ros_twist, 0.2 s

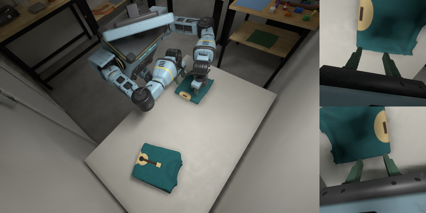R 392 22 931, 13 9 -99, 0 -100 -9, 51. L 536 21 929, 0 9 -100, -1 100 9, 52. Base. Camera 776 -514 1726, -40 32 -86, 78 61 -13

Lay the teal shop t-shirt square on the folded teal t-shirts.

right_twist: {linear: {x: -0.002, y: -0.070, z: -0.039}, angular: {x: 0.06, y: -0.01, z: 0.00}}
right_gripper: {position: 0.052}
left_twist: {linear: {x: 0.001, y: -0.061, z: -0.040}, angular: {x: 0.06, y: 0.00, z: -0.04}}
left_gripper: {position: 0.052}
cmd_vel: {linear: {x: 0.000, y: 0.000}, angular: {z: 0.00}}
